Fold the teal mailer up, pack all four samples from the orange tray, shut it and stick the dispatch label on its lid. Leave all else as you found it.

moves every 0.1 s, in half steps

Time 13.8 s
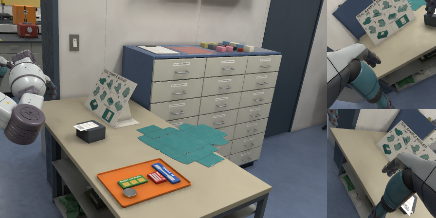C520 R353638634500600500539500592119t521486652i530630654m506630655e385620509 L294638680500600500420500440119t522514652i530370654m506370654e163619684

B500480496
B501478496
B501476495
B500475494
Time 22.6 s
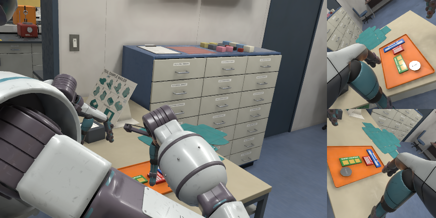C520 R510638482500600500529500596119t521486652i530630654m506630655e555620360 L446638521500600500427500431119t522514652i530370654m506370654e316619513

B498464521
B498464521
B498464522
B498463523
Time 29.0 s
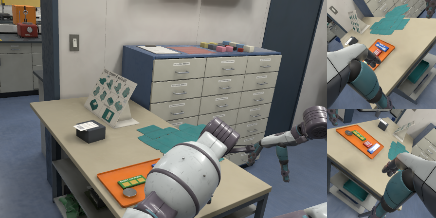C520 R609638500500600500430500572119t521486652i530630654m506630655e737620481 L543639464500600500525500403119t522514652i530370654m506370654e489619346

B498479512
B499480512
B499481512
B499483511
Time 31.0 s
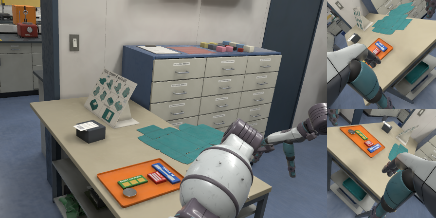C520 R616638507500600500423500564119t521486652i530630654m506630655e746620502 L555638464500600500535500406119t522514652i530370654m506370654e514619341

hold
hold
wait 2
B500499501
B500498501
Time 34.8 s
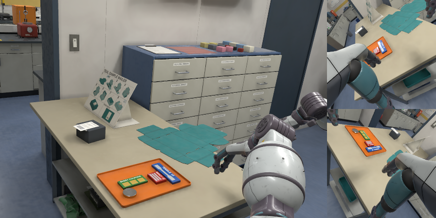C520 R623638536500600500409500541119t521486652i530630654m506630655e750620566 L575638478500600500558500419119t522514652i530370654m506370654e569619349

B504467520
B504466520
B504466521
B504465522
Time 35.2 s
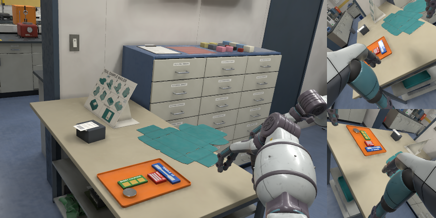C520 R624638543500600500407500536119t521486652i530630654m506630655e748620581 L579638483500600500563500423119t522514652i530370654m506370654e581619353

B504464522
B504464522
B505463523
B505463523
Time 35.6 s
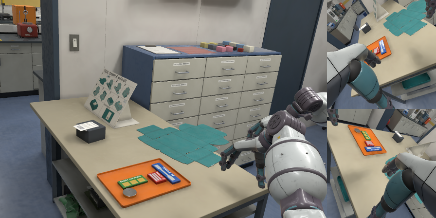C520 R624638551500600500404500529119t521486652i530630654m506630655e745620597 L584638487500600500568500427119t522514652i530370654m506370654e594619358

B505462523
B505462523
B505461524
B504461524
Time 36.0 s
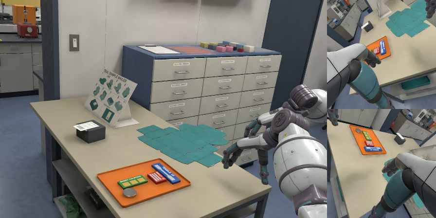C520 R623638559500600500403500523119t521486652i530630654m506630655e741620613 L588638492500600500573500432119t522514652i530370654m506370654e607619364

B504461524
B505460524
B506460525
B505459525
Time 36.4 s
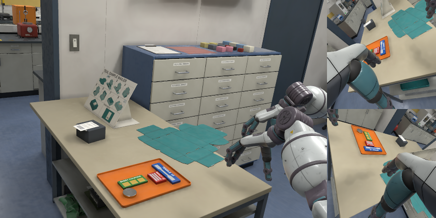C520 R622638567500600500401500515119t521486652i530630654m506630655e736620630 L592638498500600500578500438119t522514652i530370654m506370654e620619371

B505459525
B505459525
B505459525
B505459525
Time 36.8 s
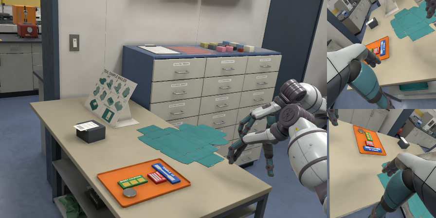C520 R620638575500600500400500508119t521486652i530630654m506630655e729620647 L595638504500600500583500444119t522514652i530370654m506370654e633619380

B505458526
B506458526
B506458526
B505458526
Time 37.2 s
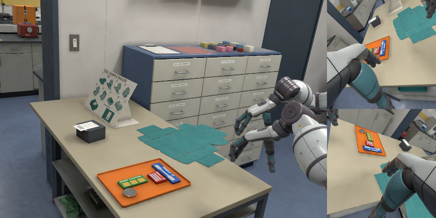C520 R618638583500600500400500500119t521486652i530630654m506630655e720620663 L598638511500600500587500450119t522514652i530370654m506370654e646619390

B505458526
B505458525
B505458525
B505458526
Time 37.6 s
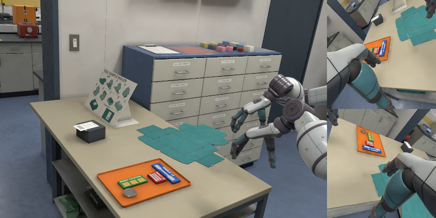C520 R615638591500600500400500492119t521486652i530630654m506630655e711620679 L601638518500600500590500457119t522514652i530370654m506370654e658619401

B506458526
B506459526
B505459525
B505459525
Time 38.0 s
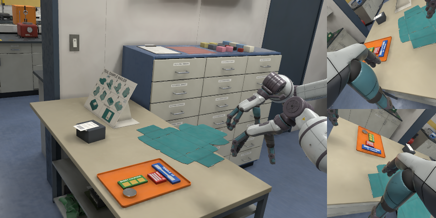C520 R611638599500600500401500485119t521486652i530630654m506630655e700620694 L603638524500600500593500464119t522514652i530370654m506370654e668619412

B505458525
B505458526
B505459525
B505460525
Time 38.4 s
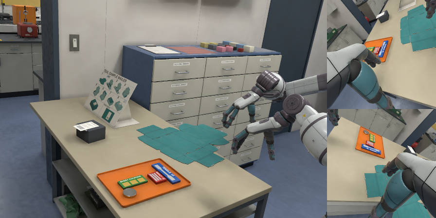C520 R607638607500600500403500477119t521486652i530630654m506630655e688620708 L604638532500600500596500471119t522514652i530370654m506370654e678619425

B505460525
B505460525
B505460524
B505460524
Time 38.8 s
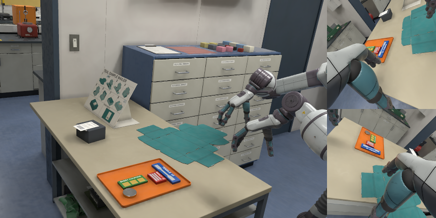C520 R602638613500600500405500470119t521486652i530630654m506630655e676620720 L605638538500600500598500479119t522514652i530370654m506370654e687619437

B505461524
B505462524
B505462523
B505462523
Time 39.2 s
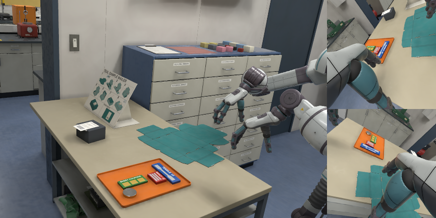C520 R597638619500600500407500463119t521486652i530630654m506630655e663620732 L605638545500600500599500486119t522514652i530370654m506370654e694619450

B504463523
B504464522
B504464522
B505464522
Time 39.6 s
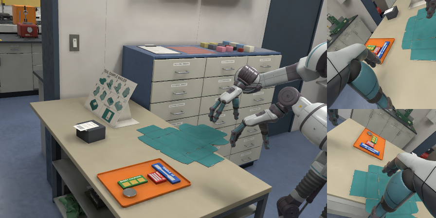C520 R592638625500600500410500457119t521486652i530630654m506630655e650620741 L606638551500600500600500492119t522514652i530370654m506370654e701619463

B505465522
B504466521
B504467520
B504467520
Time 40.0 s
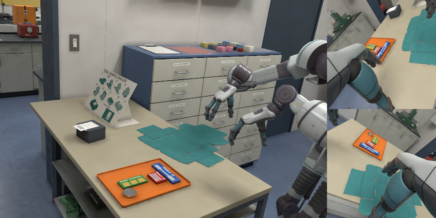C520 R586639630500600500413500451119t521486652i530630654m506630655e638620750 L605639557500600500600500499119t522514652i530370654m506370654e706619475

B504468520
B504468519
B504469519
B503470519
